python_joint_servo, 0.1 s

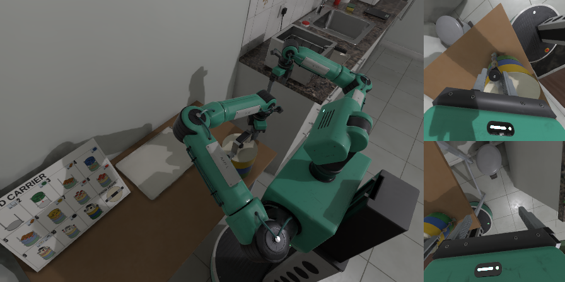R joints 104 85 -86 112 -82 106 -143, 447 -501 250, 0 0 -100, -16 -99 0, 110. L joints 109 -11 -98 97 -73 77 150, 372 -201 176, 0 0 -100, -72 70 0, 34. Torso joints 577. Base. Camera 93 538 1034, 36 -52 -78, -76 -65 8
right.servo_j([1.821, 1.487, -1.495, 1.955, -1.427, 1.859, -2.494])
right.gripper.move(0.110)
left.servo_j([1.903, -0.185, -1.702, 1.692, -1.267, 1.351, 2.620])
left.gripper.move(0.034)
torso.move(0.577)
base.move(0.000, 0.000, 0.000)

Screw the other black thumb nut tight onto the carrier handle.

left.servo_j([1.903, -0.185, -1.702, 1.692, -1.266, 1.350, 2.629])
